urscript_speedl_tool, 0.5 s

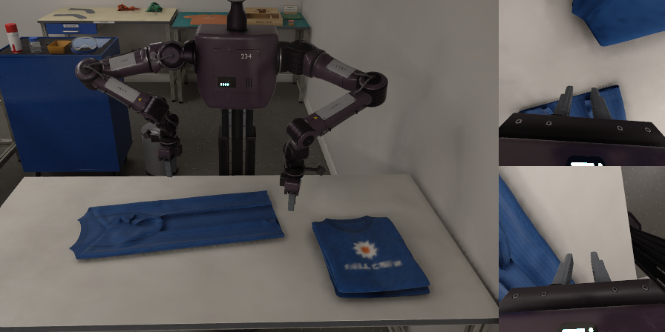R -288 861 1448, 0 100 0, 20 0 98, 30. L 156 871 1252, -1 100 0, -21 0 -98, 30. Base. Camera 1753, 1 50 87, 100 -1 0

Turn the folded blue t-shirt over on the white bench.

speedl(in_tool([0.004, -0.001, 0.001, 0.00, 0.00, 0.00]), a=5) # right
rq_move(186) # right
speedl(in_tool([-0.004, 0.001, -0.001, 0.00, 0.00, 0.00]), a=5) # left
rq_move(186) # left
set_base([0.001, -0.004, 0.004])
